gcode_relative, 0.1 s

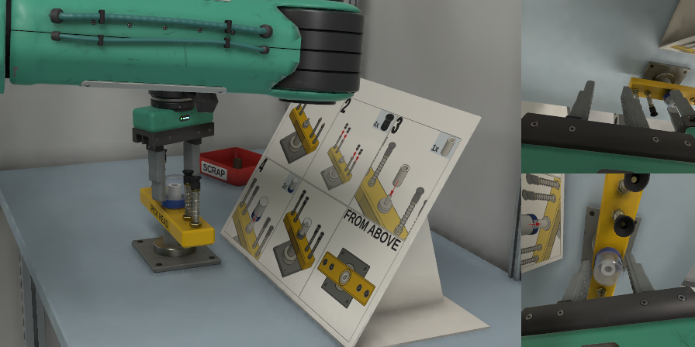R 407 119 101, 0 -1 -100, -89 -46 0, 47. L 468 297 188, -21 -2 -98, 10 -100 0, 38. Base. Camera 173 -1055 460, 28 92 -27, 96 -29 2

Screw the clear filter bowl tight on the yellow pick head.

T1 G91 G1 X0.0 Y0.0 Z0.0 A-0.1 B0.1 C11.7 S47.3
